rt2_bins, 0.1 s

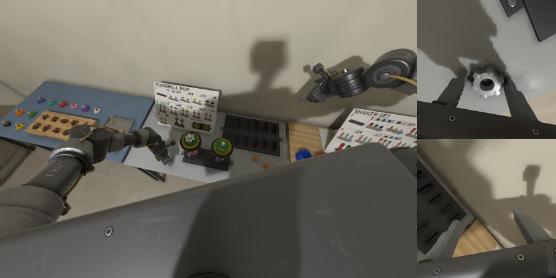R 485 -582 405, 62 -24 -75, 44 -68 59, 84. L 468 168 8, -1 0 -100, -95 -32 1, 61. Base. Head -14 62. Camera 113 -16 861, 46 -11 -88, -24 -97 0

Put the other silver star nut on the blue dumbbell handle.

0 128 128 128 128 128 128 60 128 128 128 128 128 128 207 128 128 128 128 128
